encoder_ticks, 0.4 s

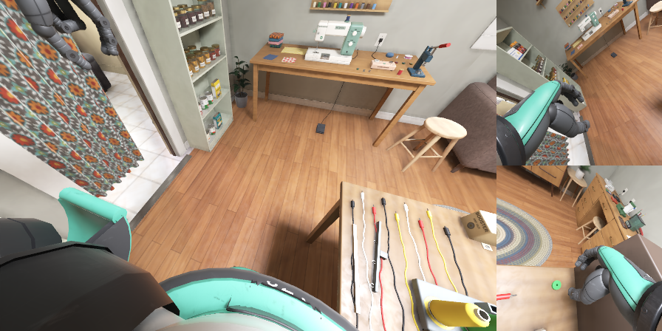R joints 114 140 -116 74 41 -59 74, -73 -816 140, 0 0 -100, -50 -87 -1, 47, tips 15 16 125, 24 78 125, 6 78 126, -10 40 66, -21 39 59. L joints 114 107 -64 127 98 -89 22, 318 398 548, 14 0 -99, -99 0 -14, 40, tips 15 -19 125, 24 -74 126, 6 -74 125, -10 -40 66, -21 -40 59. Torso joints 332. Base. Head 20 48. Camera 93 27 644, 59 23 -77, 34 -94 -2
3341,3637,731,2888,2515,1372,2890,47,15,16,125,24,78,125,6,78,126,-10,40,66,-21,39,59,3351,3261,1320,3493,3159,1032,2294,40,15,-19,125,24,-74,126,6,-74,125,-10,-40,66,-21,-40,59,332,0,0,2048,2276,2594

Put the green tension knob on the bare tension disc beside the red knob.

3404,3622,645,2818,2485,1431,2914,47,15,15,125,23,78,125,6,78,126,-10,41,65,-21,39,59,3351,3261,1320,3493,3160,1032,2294,40,16,-19,125,24,-75,126,6,-74,125,-10,-40,66,-21,-40,59,332,0,0,2048,2276,2594
